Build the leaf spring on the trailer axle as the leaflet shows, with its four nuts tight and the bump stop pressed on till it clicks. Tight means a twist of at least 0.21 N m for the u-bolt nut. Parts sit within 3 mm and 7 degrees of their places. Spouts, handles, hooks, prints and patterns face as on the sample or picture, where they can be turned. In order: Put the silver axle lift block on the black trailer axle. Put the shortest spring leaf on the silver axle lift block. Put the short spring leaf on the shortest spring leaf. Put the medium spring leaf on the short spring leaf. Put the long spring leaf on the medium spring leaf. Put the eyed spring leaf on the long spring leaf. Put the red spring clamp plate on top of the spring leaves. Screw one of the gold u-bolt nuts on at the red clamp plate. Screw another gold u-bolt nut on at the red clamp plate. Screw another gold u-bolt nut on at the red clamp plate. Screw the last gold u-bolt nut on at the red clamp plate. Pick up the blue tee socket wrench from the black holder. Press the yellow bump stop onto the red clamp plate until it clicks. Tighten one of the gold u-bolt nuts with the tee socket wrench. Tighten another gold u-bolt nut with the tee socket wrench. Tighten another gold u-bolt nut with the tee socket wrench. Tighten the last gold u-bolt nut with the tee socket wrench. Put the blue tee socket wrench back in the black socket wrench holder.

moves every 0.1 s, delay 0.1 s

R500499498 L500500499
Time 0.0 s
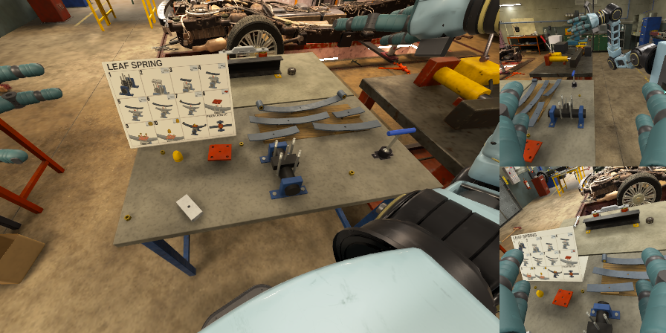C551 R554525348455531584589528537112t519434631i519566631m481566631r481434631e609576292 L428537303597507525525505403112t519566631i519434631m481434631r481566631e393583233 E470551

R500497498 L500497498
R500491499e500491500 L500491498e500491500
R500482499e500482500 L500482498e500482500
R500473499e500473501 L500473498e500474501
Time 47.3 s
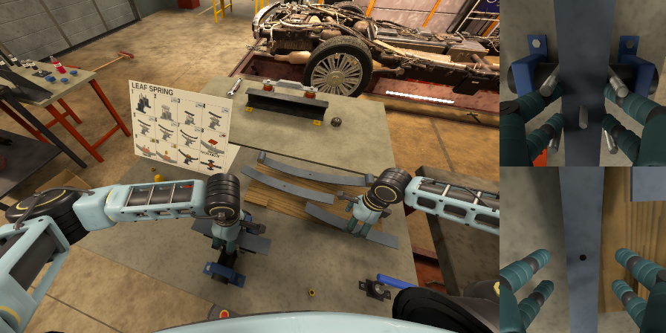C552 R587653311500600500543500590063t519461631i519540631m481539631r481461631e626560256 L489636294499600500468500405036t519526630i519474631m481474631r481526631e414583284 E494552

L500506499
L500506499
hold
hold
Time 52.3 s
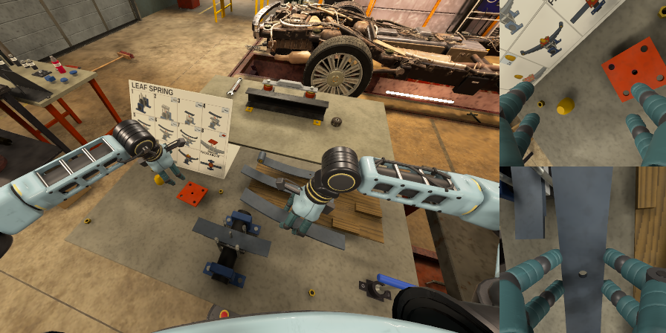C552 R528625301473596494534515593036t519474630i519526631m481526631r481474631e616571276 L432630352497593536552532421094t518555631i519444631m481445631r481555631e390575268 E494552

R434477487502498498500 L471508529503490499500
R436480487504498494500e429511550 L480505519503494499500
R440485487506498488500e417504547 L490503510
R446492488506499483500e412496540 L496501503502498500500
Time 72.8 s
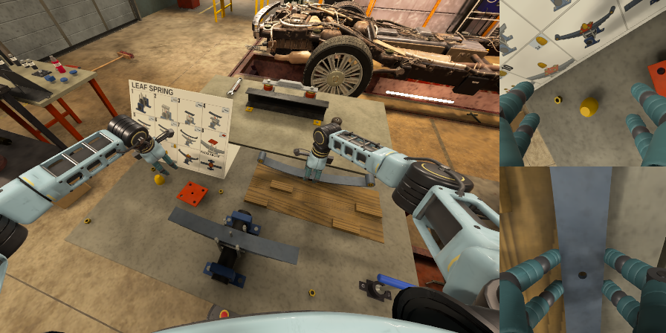C552 R566661365500600500528500596036t519474630i519526631m481526631r481474631e589580296 L422633363494592539562534429094t518555631i519444631m481445631r481555631e394576272 E494552

R500494499t500531486
R500489499
R499482498e506490501
R496473496503500500500
R491465490508500500500
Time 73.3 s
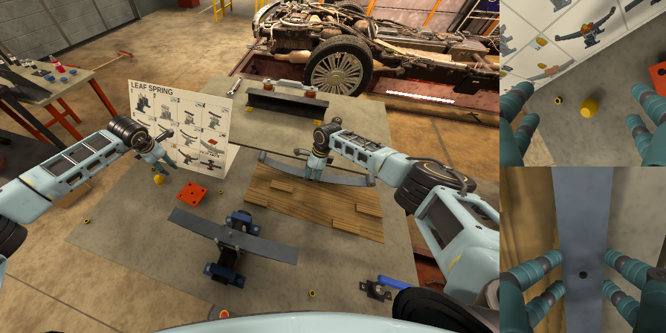C552 R566660364500600500528500596036t519475630i519526631m481526631r481475630e590580295 L422633363494592538562533429094t518555631i519444631m481445631r481555631e393576271 E494552

R487457484513500500500
R483459480518500500500
R478462476521500501500
R474468471521500502500
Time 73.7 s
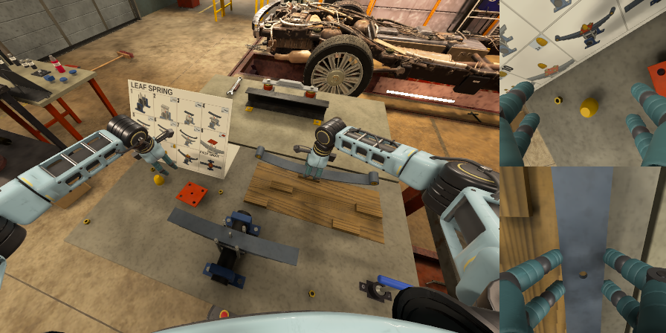C552 R562650361500599513528487595035t519475630i519526631m481526631r481475630e601575290 L422633362494592539562534429094t518555631i519444631m481445631r481555631e393576270 E494552

R467468466518500503500
R461468461511500504500
R456468457504500505500
R453469455499500505500
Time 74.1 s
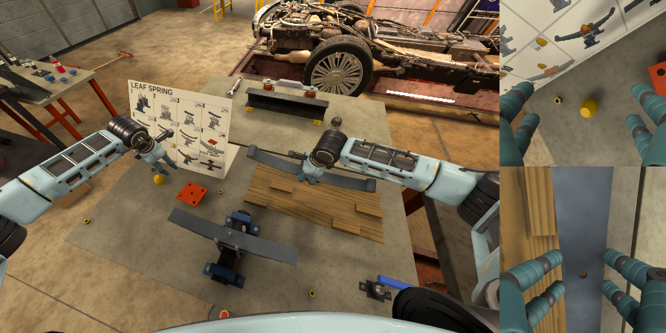C552 R552641352498594534529468590035t519475630i519526631m481526631r481474631e609573283 L422633363494592538562534429094t518555631i519444631m481445631r481555631e393576271 E494552

R452471454496499507500e493500507
R451472454495499509500e492500508
R452472454493498511500e492500508
R453472454492498512500e490502509
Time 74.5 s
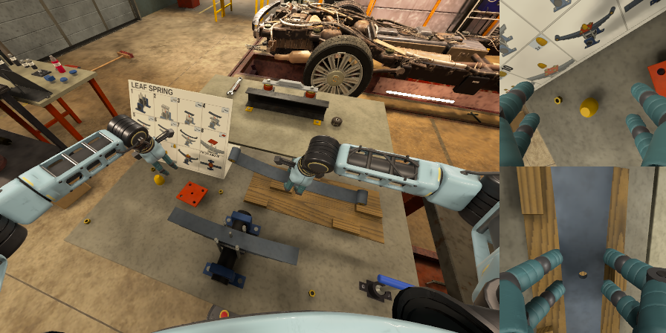C552 R537632338491594533531472591035t519474630i519526631m481526631r481474631e609573283 L422633363494592539562534429094t518555631i519444631m481445631r481555631e393576271 E494552

R453473454490498512500e488503511
R452473454488498511500e483504515
R452473454487498509500e478505518
R452474454488498507500e472506521
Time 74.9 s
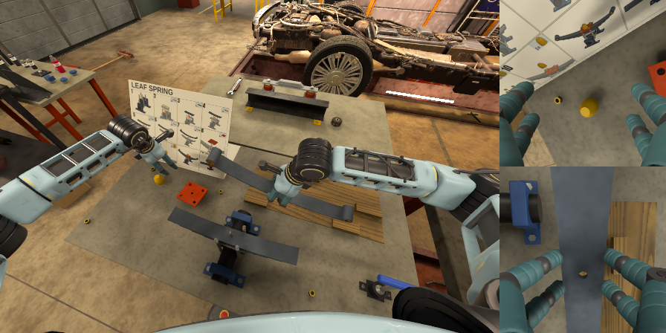C552 R521625323478595523532485593035t519475630i519526631m481526631r481474631e606574287 L422633363494592539562534429094t518555631i519444631m481445631r481555631e393576271 E494552

R453476454488498503500e463506525
R454478456489499497500e451503531
R457482460490499490500e440501533
R461487464492500484500e430498532
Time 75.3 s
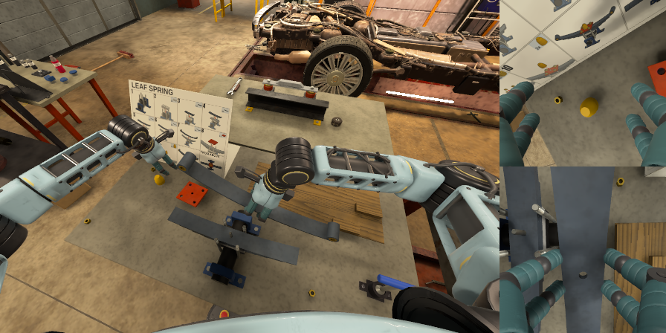C552 R505619308473596510532499595035t519475630i519526631m481526631r481474631e595576294 L422633363494592539562534429094t518555631i519444631m481445631r481555631e394576271 E494552

R465494468493500481500e429496526
R470501471495500482500e434498517
R477508477497500486500e448501508
R485512484499500491500e468505502
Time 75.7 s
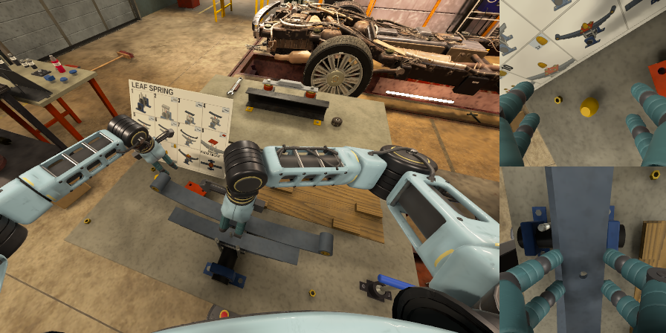C552 R493618297492600501532502595036t519475630i519526631m481526631r481474631e572576303 L422633363494592539562533429094t518555631i519444631m481445631r481555631e394576271 E494552

R493513491e485504500
R498510495e496503499
R501505497e500500500
hold
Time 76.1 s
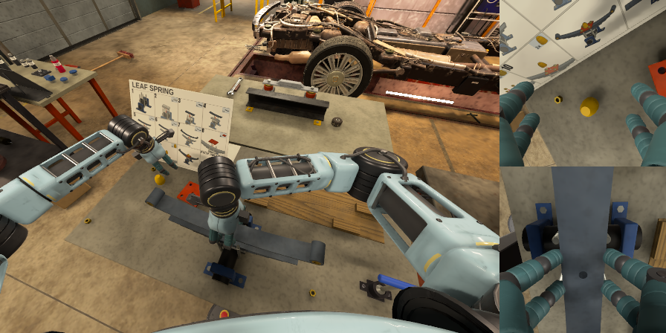C552 R489624294500600500532500595035t519475630i519526631m481526631r481474631e564578304 L422633363494592539562533429094t518555631i519444631m481445631r481555631e394576271 E494552

R501496499
hold
hold
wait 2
R502495498500500499500
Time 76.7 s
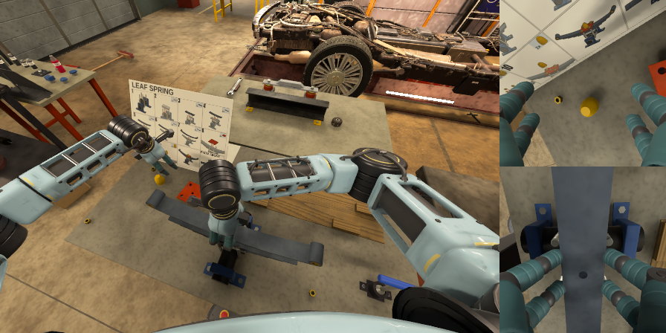C552 R489625294500600500532500595035t519475630i519526631m481526631r481474631e564578304 L422633363494592539562533429094t518555631i519444631m481445631r481555631e394576271 E494552

R502497498500500498500
R501499498
R501500498
R501501498
